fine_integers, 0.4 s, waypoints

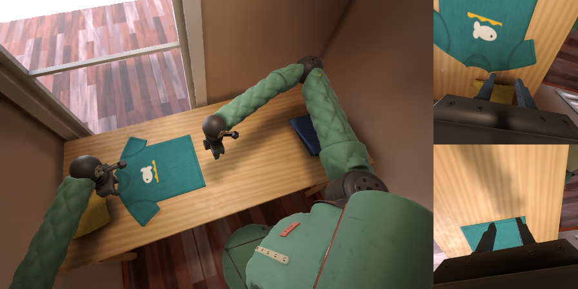R 561 -123 199, 0 0 -100, -90 43 0, 43. L 735 274 211, 0 0 -100, -91 42 0, 43. Base. Camera 284 154 1001, 33 -34 -88, -72 -69 0
56055,-12312,19938,16815,-26536,-41,4284,73543,27403,21108,16849,-26486,53,4267,0,0,0

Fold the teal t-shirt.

57780,-7564,15433,16553,-26657,-37,4284,75759,28814,15652,16579,-26699,90,4267,-19,3,5
